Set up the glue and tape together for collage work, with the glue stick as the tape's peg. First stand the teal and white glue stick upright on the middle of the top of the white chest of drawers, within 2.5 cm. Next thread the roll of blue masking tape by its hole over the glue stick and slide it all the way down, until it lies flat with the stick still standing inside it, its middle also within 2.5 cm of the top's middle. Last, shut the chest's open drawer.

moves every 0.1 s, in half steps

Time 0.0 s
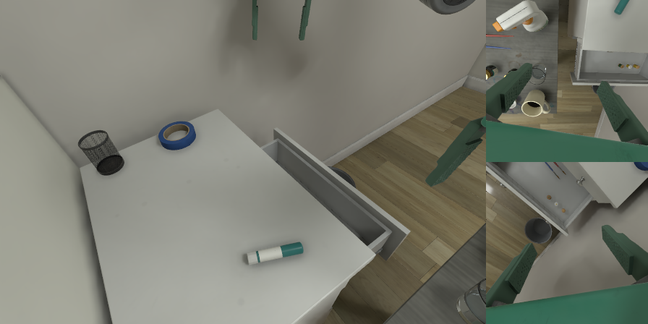C545 R516560413490599491401491504104e607540410 L557567286492600503465494593104e651531300

hold
B500500506
B500500521
B500500540
B500500552
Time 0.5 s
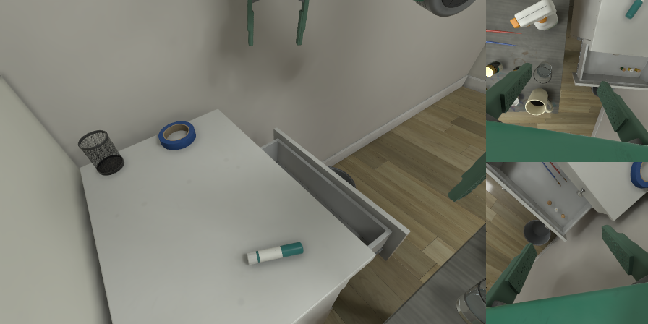C545 R513560403491599490401491496104e604540407 L563567279492600503458494591104e654531300

B500500553
B500500542
B500500524
hold
hold
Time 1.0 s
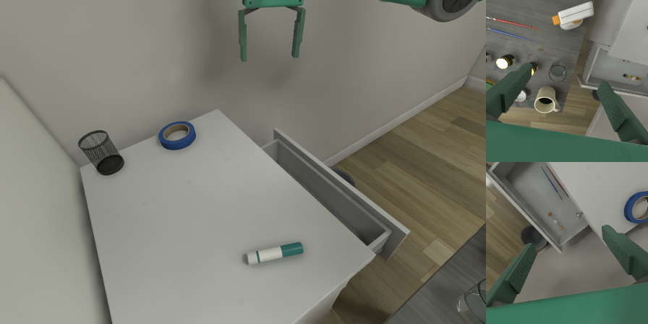C545 R509560387492599489401491486104e598540400 L571567269492600502449494586104e661531299

hold
hold
hold
R502506486501486508460
R503514467502474516460e525522494
R506524446503466520460e535528492 Le500498500
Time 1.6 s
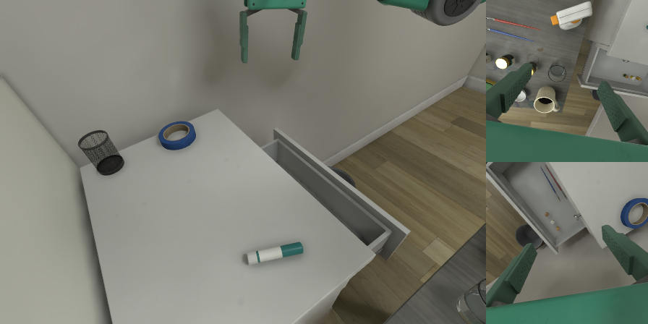C545 R509562385488599489404486478104e601542400 L571567269492600502449494586104e661531299

R506528434505468519500e541522493
R508530424505466521500
R510530422505466521460
R510532422507468519460
R508532424509468519460
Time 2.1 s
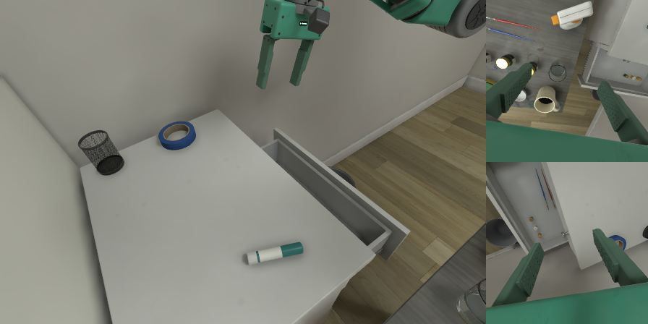C545 R511569367474596489418472450072e610549398 L571567269492600502449494586104e661531299

R510532423509468521467
R510532423509468521500
R510530423509468521500
R508530422511468520500
R510530423513470520500
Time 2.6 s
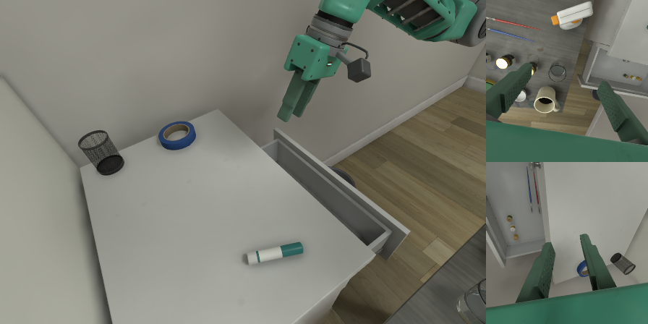C545 R514577347460591488441465427039e615554398 L571567269492600502449494586104e661531299

R510530423513470520500
R510530423516470522500
R510530423516470522500
R510530422517470520500
R510530423517472520500
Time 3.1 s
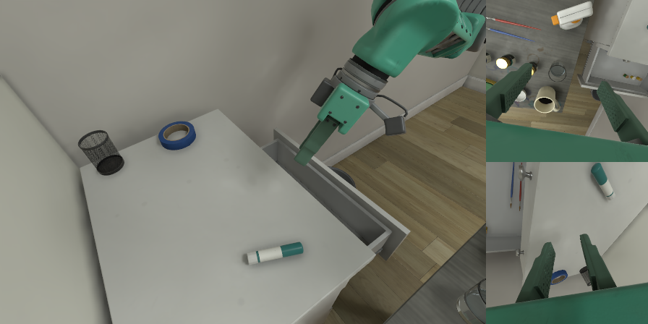C545 R517585328448585489468468411039e617557397 L571567269492600502449494586104e661531299

R510530423518472522500
R510532423520472521500
R510532420520472521500
R508530420519474519500
R501534431521474519500
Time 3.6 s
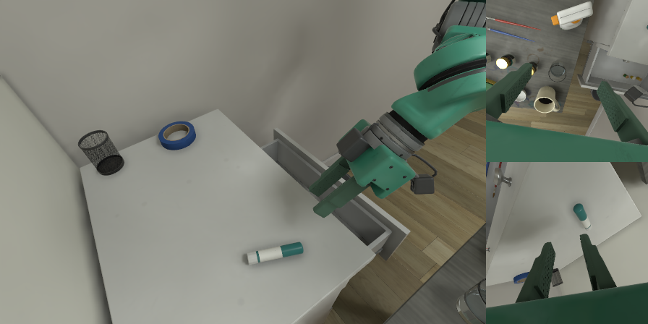C545 R519592308436576488495481402039e614559392 L571567269492600502449494586104e661531299

R492532447523474521500
R485524468523476521500
R483516484521478519500
R489508496514486512500
hold
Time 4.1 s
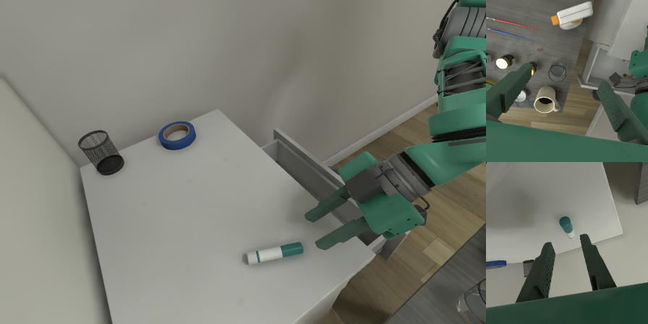C545 R516598301427567489515500401039e613560388 L571567269492600502449494586104e661531299

R500498500500498502500
hold
hold
R485512496
R473524494
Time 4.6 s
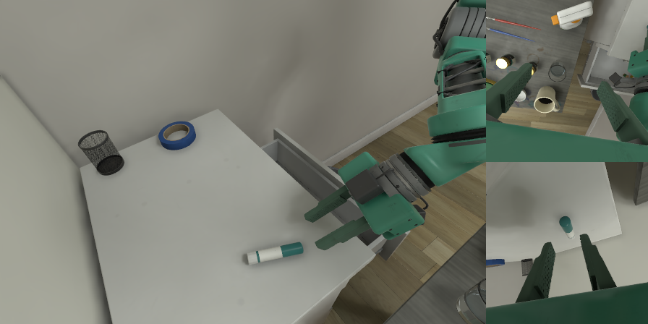C545 R516598300426567488516500401039e613560388 L571567269492600502449494586104e661531299

R464536491
R464534491500498500500
R469530493
R473524494
R479522497
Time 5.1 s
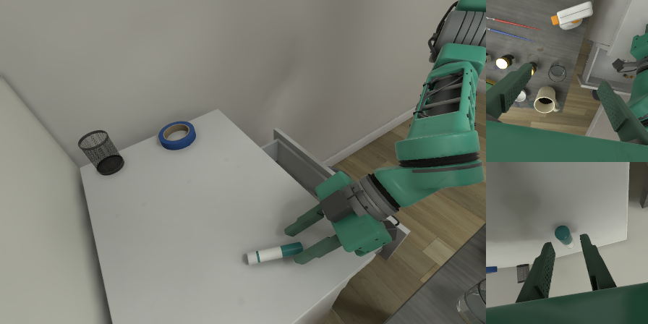C545 R508606298427567488517500401039e609560383 L571567269492600502449494586104e661531299

R481516497
R490510498
hold
hold
R500500502500500500474
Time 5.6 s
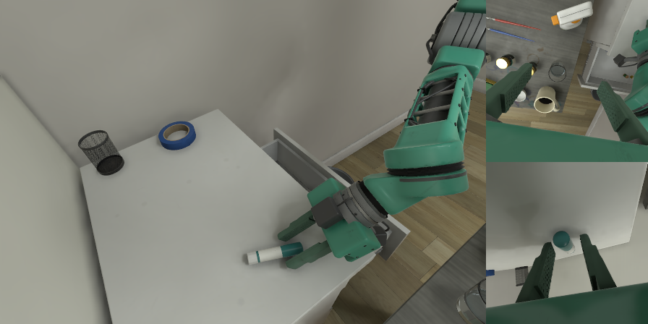C545 R505608298427567488517500401039e607560382 L571567269492600502449494586104e661531299

hold
hold
hold
hold
hold
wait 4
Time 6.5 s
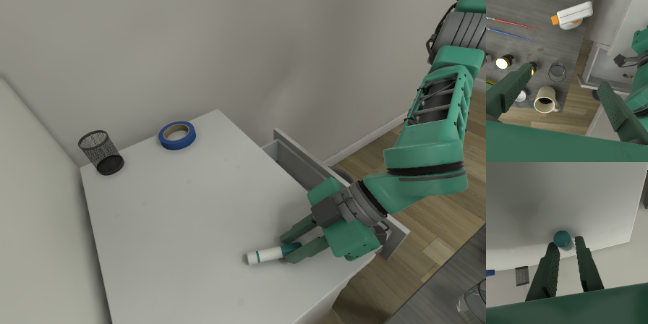C545 R505608298427567488517500401020e607560382 L571567269492600502449494586104e661531299

hold
hold
R500500500500500500491
hold
hold
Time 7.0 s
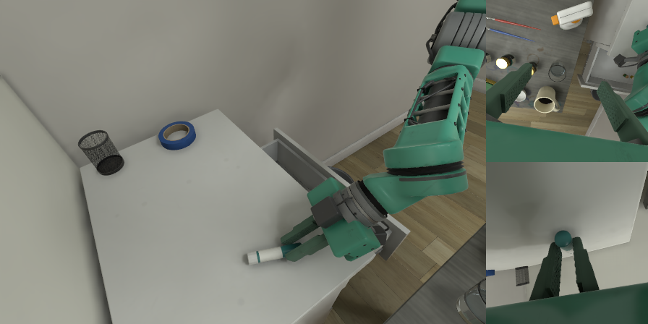C545 R505608298427567488517500401018e607560382 L571567269492600502449494586104e661531299

hold
hold
hold
R498480500
R494462503498502498500
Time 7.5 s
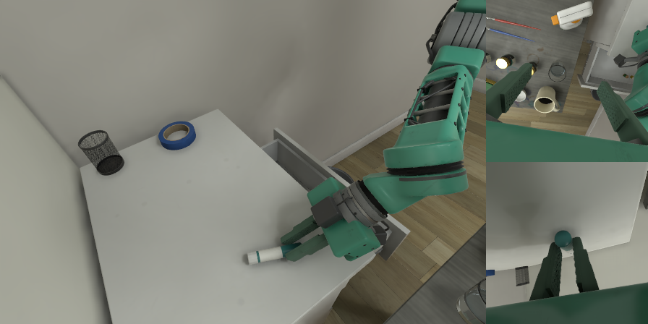C545 R505608298427567488517500401018e607560382 L571567269492600502449494586104e661531299

R491456506488510498500
R487466510477520496500
R485472510471526494500
R481470511469526493500
R483472511469526493500
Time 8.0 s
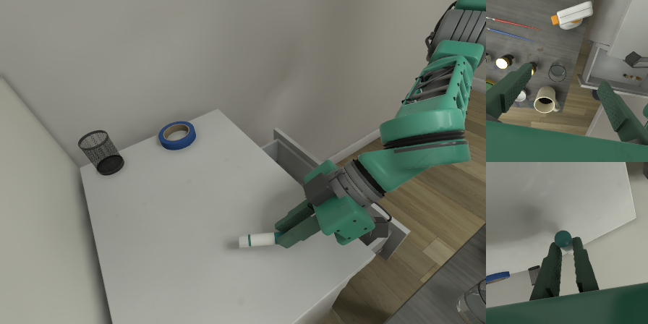C545 R502599300427568487501482402018e607559383 L571567269492600502449494586104e661531299

R484472513469526493500
R484474513470526492500
R482474513470526492500
R482474513470528492500
R484478513470528492500
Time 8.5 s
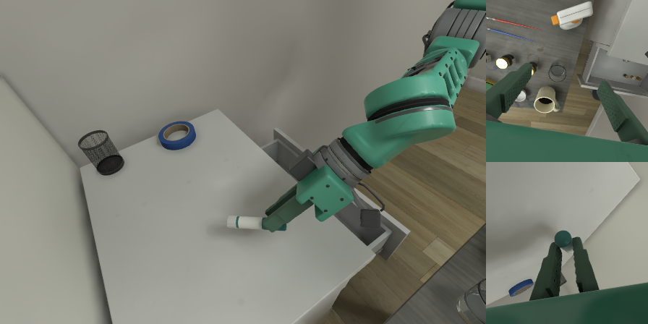C545 R498592303429569485477458412018e605558383 L571567269492600502449494586104e661531299

R483480511470526492500
R482482513470526492500
R480482515470528492500
R480486515470528492500
R478486516470528492500
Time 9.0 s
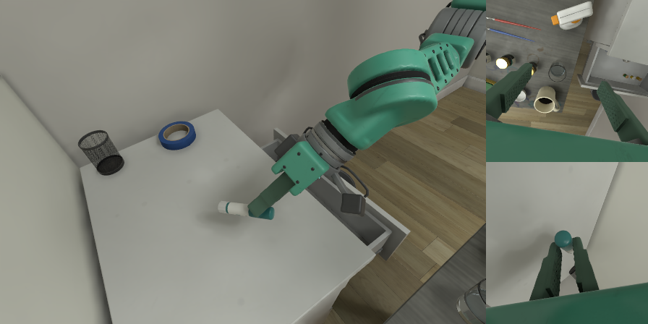C545 R493588307430570484455440434018e603558383 L571567269492600502449494586104e661531299

R476486516470526492500
R476486516470526492500
R475490518470528492500
R475492518470528492500
R473492520470528491500
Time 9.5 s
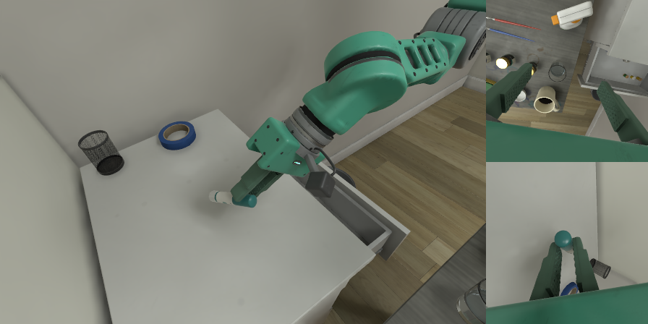C545 R487585311431570483438430464018e601558383 L571567269492600502449494586104e661531299

R473492520470526491500
R473496522470528491500
R471498521472528492500
R471498521472528492500
R469498521472526490500
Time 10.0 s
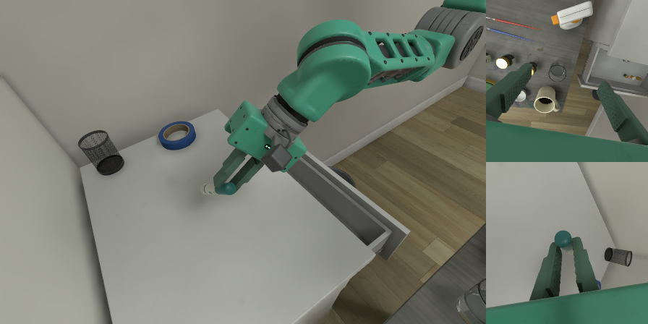C545 R480584316432571481428431498018e597558383 L571567269492600502449494586104e661531299

R471500523472526490500
R471498521472528490500
R473500520472528490500
R473498520472528490500
R473502522472528490500
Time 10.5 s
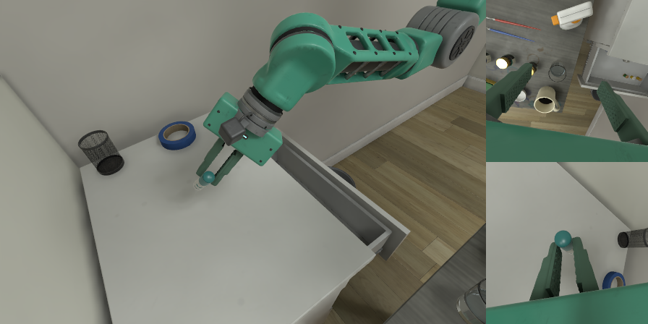C545 R473584321434572479425441531018e593557384 L571567269492600502449494586104e661531299

R473500520472528490500
R473500520472528490500
R473502520472528490500
R475504518472528490500
R478510516472528490500
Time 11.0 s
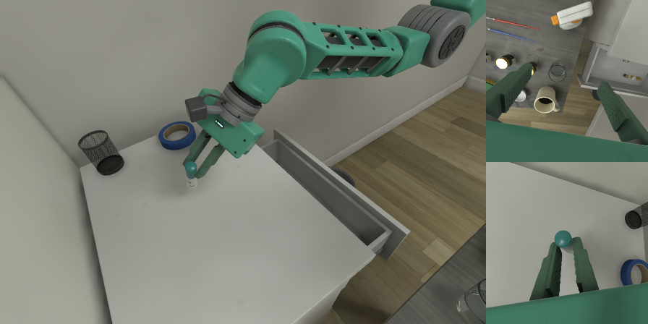C545 R466584326436573477432459561018e589556384 L571567269492600502449494586104e661531299

R480510515474530490500
R486518512474530490500
R487516508474528490500
R493522505472528488500
R495524505472528488500
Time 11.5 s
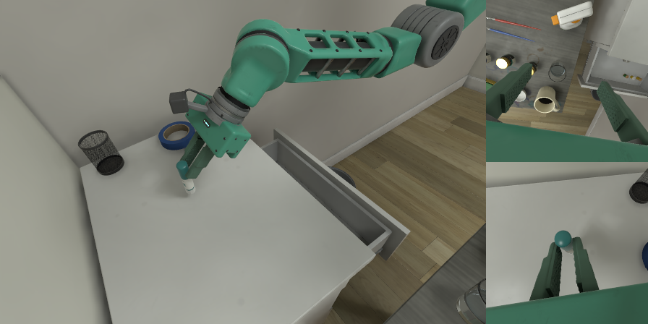C545 R462588329437574476448482583018e586556385 L571567269492600502449494586104e661531299

R498520502474528488500
R500514500476526490500
R500506498485518494500
hold
hold
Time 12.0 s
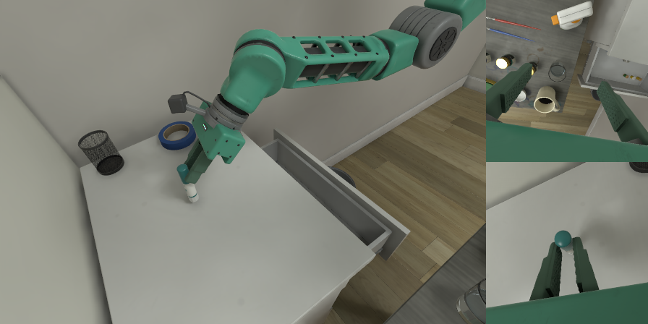C545 R462592329438574476463500593018e586557385 L571567269492600502449494586104e661531299

R500500500500500500500
hold
R500504500
R500512500
R498518500
R498520502
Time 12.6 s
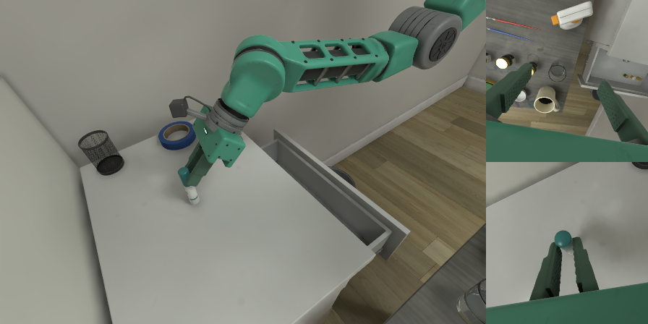C545 R462594329438574476463500593018e586557385 L571567269492600502449494586104e661531299

R498514502500500500532
hold
R500504500
hold
hold
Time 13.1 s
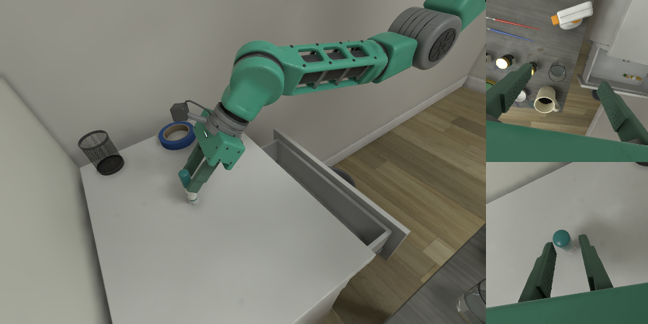C545 R461596329438574476463500593040e586557385 L571567269492600502449494586104e661531299

hold
hold
hold
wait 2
R513482504
R526462510
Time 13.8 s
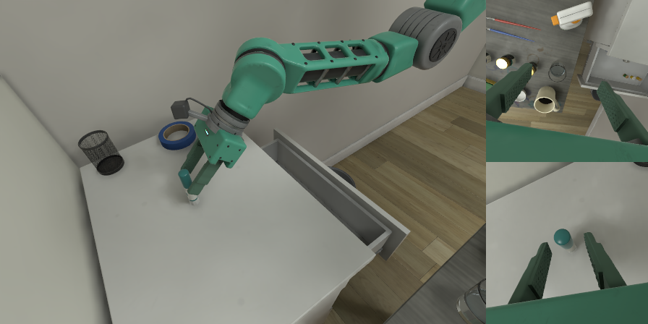C545 R463593330438574475463500593050e587557385 L571567269492600502449494586104e661531299

R538440520
R537438531
R513458557500504498500
R482490582501508494490
R459514600500514490500
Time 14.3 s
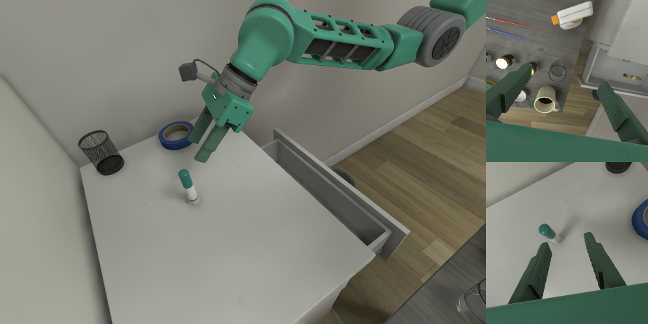C545 R466584343439576478466500594050e591558389 L571567269492600502449494586104e661531299

R451522603502520486500
R452532605503526483500
R452534605505530481500
R451534599505530483500
R453534584504528485500
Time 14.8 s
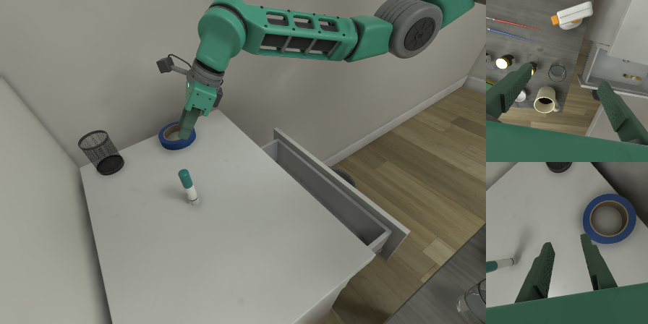C545 R453592368447585493488501599040e580553392 L571567269492600502449494586104e661531299

R463536559502520490500
R475534532503514493500
R488522512
hold
hold
hold
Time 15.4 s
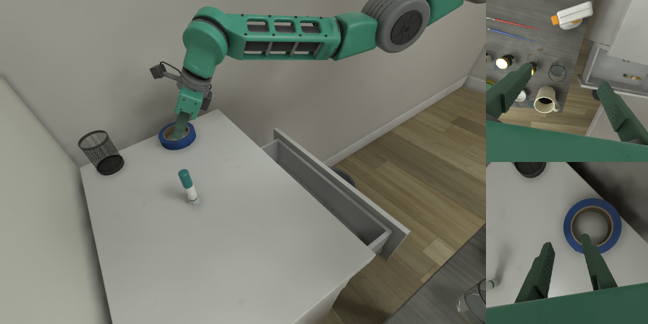C545 R448598374450587499497500600040e573550392 L571567269492600502449494586104e661531299

R500500498
hold
R498502500
R492514501
R484528502
R478538503
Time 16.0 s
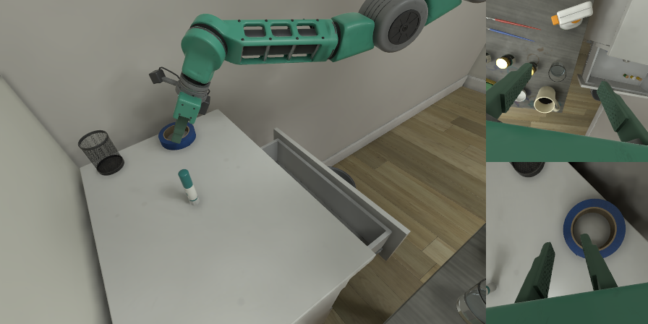C545 R446601374450587498497500600040e571550392 L571567269492600502449494586104e661531299

R478536503
R480532503
R484526502500500500472
R488522502
R490520500
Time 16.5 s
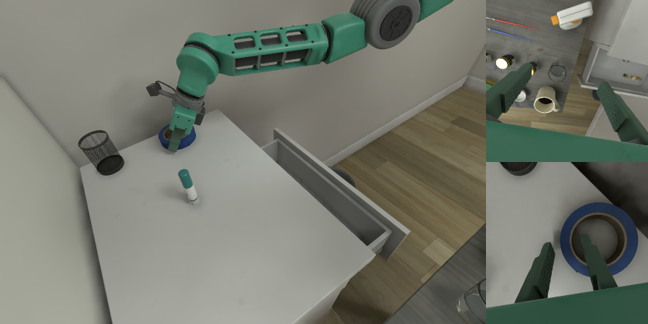C545 R442608375450587499497500600040e567547392 L571567269492600502449494586104e661531299

R494512499
hold
hold
hold
hold
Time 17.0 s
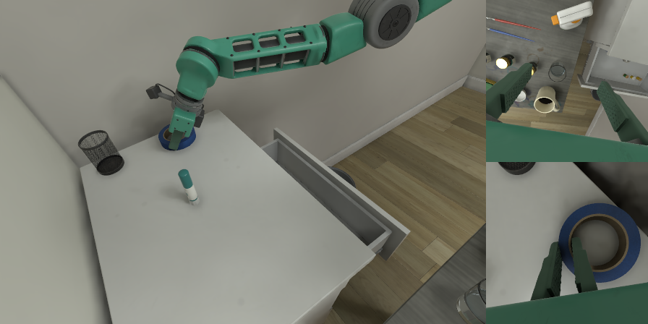C545 R442610375450587499497500600016e566547392 L571567269492600502449494586104e661531299

R498500500
hold
R500500500500500500494
hold
hold
hold
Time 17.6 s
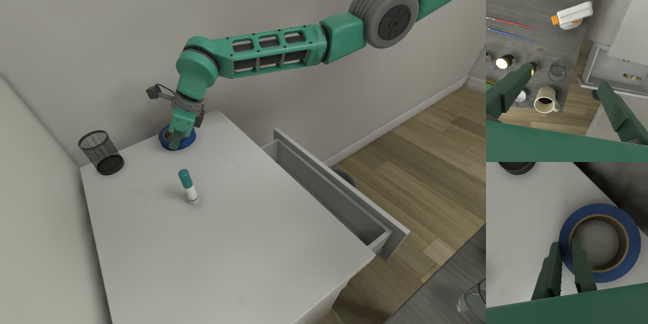C545 R442610375450587498497500600016e566547392 L571567269492600502449494586104e661531299

R501478496
R502454490
R508426472500498502500
R518416457500496500500
R525410441500492500500
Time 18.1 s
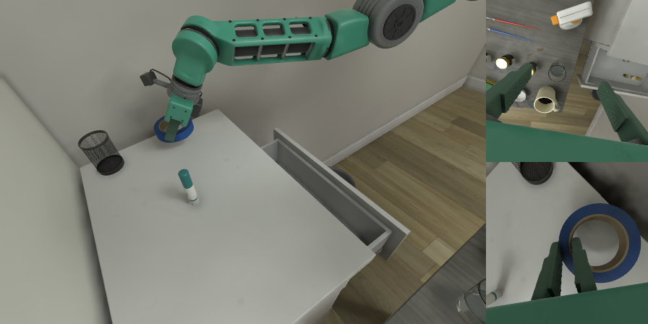C545 R443598370450586498496500600016e568547391 L571567269492600502449494586104e661531299

R526410433500488498500e505482481
R530420420500482498500e504480477
R533434412500480498500e508482474 Le502498500
R539458399500480500500
R542476396500480500500
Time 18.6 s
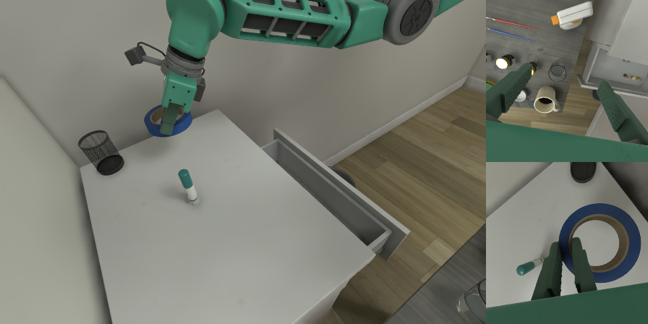C545 R451580350451587491482500598016e571543385 L571567269492600502449494586104e661530299

R544492392500480500500
R542500392500480500500
R540508396500482500500
R537510403500484500500
R531508424500488500500
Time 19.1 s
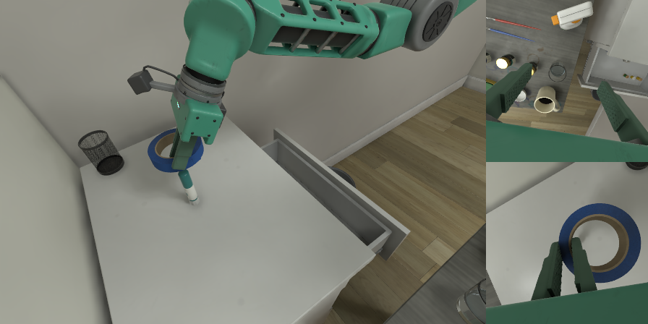C545 R462580324453587483466500594016e574544377 L571567269492600502449494586104e661530299

R520504448500492500500
R510502474
hold
R500500500
hold
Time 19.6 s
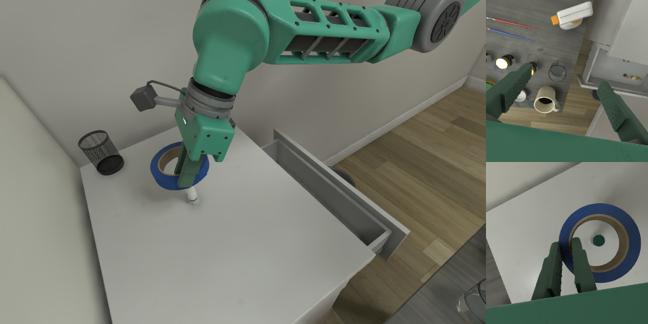C545 R465580317454587482463500593016e575543375 L571567269492600502449494586104e661530299

hold
hold
R500518500
R500540502
R500562502
R500566502
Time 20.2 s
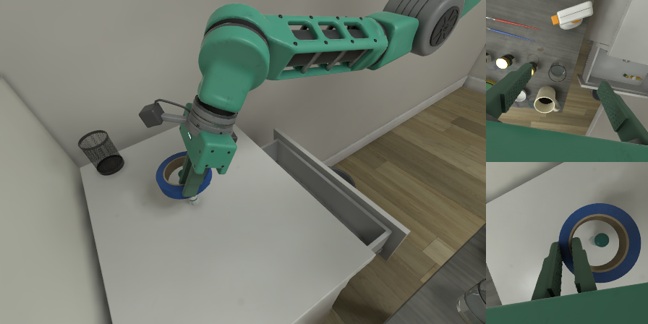C545 R465589317454587482463500593016e575545375 L571567269492600502449494586104e661530299

R500570500
R500570502
R500566502
R498558502
R498542500
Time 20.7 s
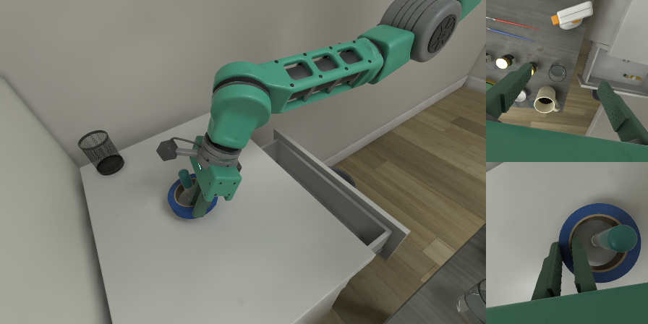C545 R465605318454587482463500593016e576548376 L571567269492600502449494586104e661530299

R500530500
R500520500
R500518500500500502512
R500512500
hold
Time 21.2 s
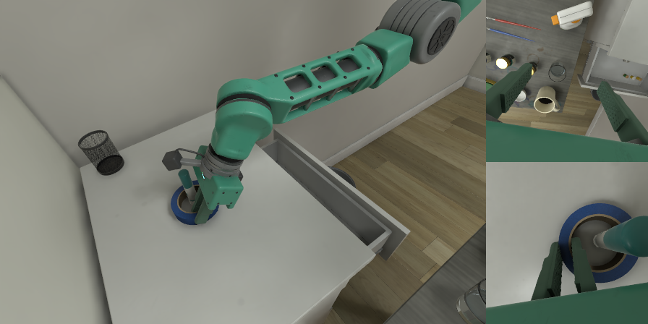C545 R465610318453586482463500593016e576549376 L571567269492600502449494586104e661530299

R500502500
hold
hold
hold
hold
R509478503
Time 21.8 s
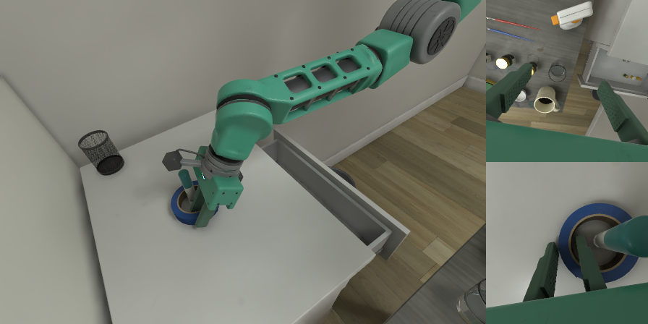C545 R465610318453587482463499593028e576549376 L571567269492600502449494586104e661530299

R515456506
R524434508
R530430513
R546418519
R561420529500500498472
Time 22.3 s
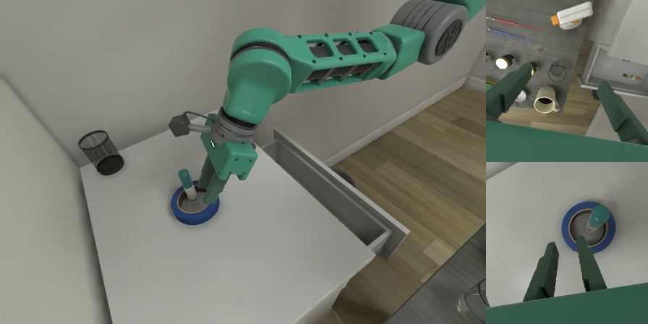C545 R473592321453586482463500593028e583552379 L571567269492600502449494586104e661530299

R578444546
R589480561500502500500
R594510570500504502500
R594522572501506504500
R590528573501508506500
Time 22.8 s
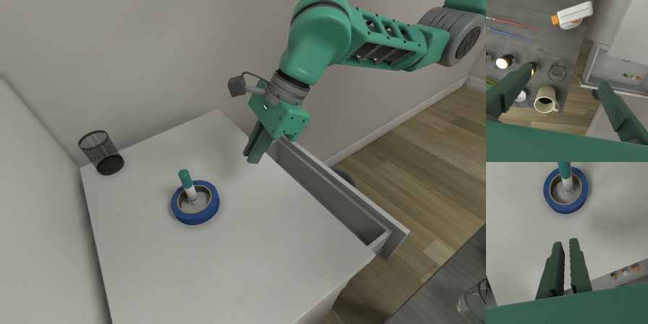C545 R495590337451585483466499594006e603560391 L571567269492600502449494586104e661530299

R590532573499510506500
R590538573499510506500
R588542571499510506500
R586548568501510506500
R583552566499510506500
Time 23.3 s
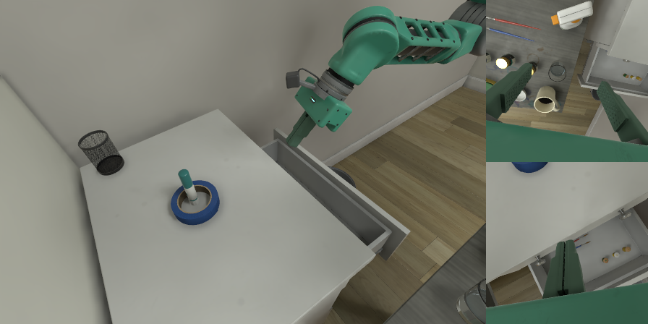C545 R516600354444582487474498597000e631564407 L571567269492600502449494586104e661530299

R581560564499508508500
R579564565499508508500
R576570561499508508500
R572572560499510508500e586474545
R572576560499510508500
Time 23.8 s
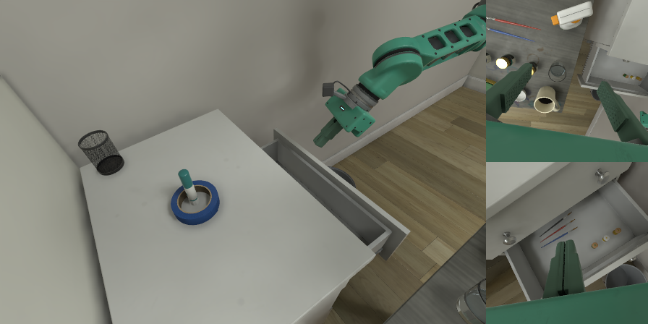C545 R535616370438578490482498598000e656558420 L571567269492600502449494586104e661531299

R572576558499510508500
R570572556497508509500
R570578556497508509500
R570578558499508508500
R568580556499510508500
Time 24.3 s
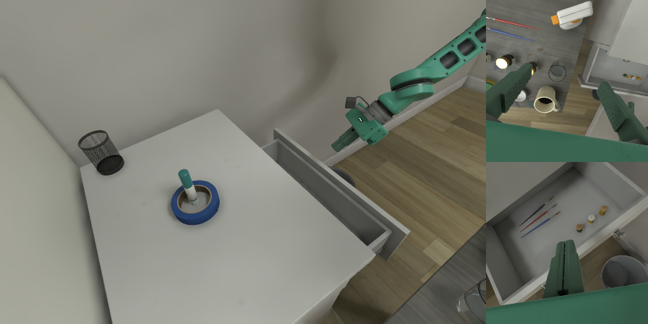C545 R553635384432573494489498599000e671549427 L571567269492600502449494586104e661531299

R558588548497510509500
R542596536497508509500
R517602520497508507500
R499600506499506506500
R487582496499506504500
